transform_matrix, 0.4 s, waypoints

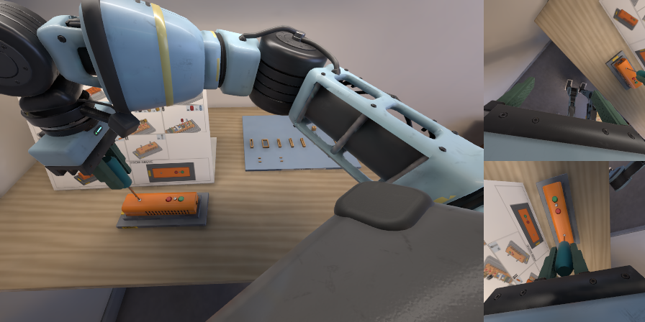R 515 30 143, 1 0 -100, -83 55 0, 25. L 469 289 265, 0 0 -100, 0 -100 0, 110. Base. Head -34 48. Camera 219 -44 410, 55 -38 -74, -56 -83 0
right matrix: -0.550 -0.835 0.007 0.515 -0.835 0.551 0.001 0.030 -0.005 -0.005 -1.000 0.143; gripper: 0.025
left matrix: 1.000 0.000 -0.001 0.469 0.000 -1.000 -0.001 0.289 -0.001 0.001 -1.000 0.265; gripper: 0.110
base: 0.000 0.000 0.000
head: -0.599 0.840

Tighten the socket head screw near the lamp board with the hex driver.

right matrix: -0.551 -0.834 0.007 0.515 -0.834 0.551 0.001 0.030 -0.005 -0.005 -1.000 0.140; gripper: 0.000
